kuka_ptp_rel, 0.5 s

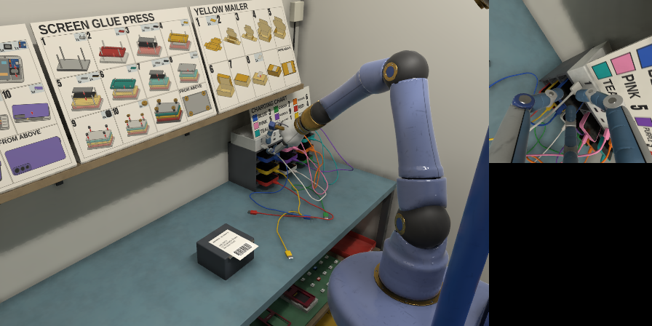R joints 42 24 18 107 66 15 -27, 633 -201 188, 75 0 -67, 32 -88 35, 23, tips 0 -21 146, 15 9 145, -17 11 146. Torso joints 460. Base. Camera -130 816 759, 59 -67 -45, -75 -66 0

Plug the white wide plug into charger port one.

PTP_REL {A1 0.11, A2 -0.24, A3 -0.03, A4 0.29, A5 -0.08, A6 0.11, A7 0.04}
GRIP(34.1)
SET_index({index_x 1.5, index_y 0.4, index_z 0.7})
